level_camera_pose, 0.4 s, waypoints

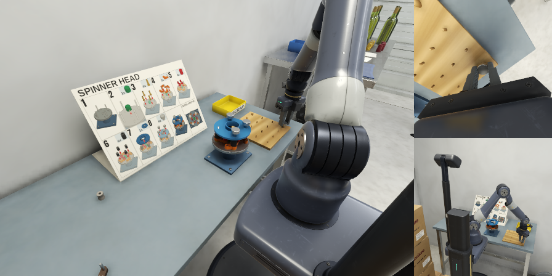R 354 474 769, -1 100 1, 92 0 39, 24. Base. Camera 1314, 2 60 80, 100 -3 0
R588619442499600501592500539024 B500500500

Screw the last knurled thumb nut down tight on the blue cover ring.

R582605438499600500566500575000
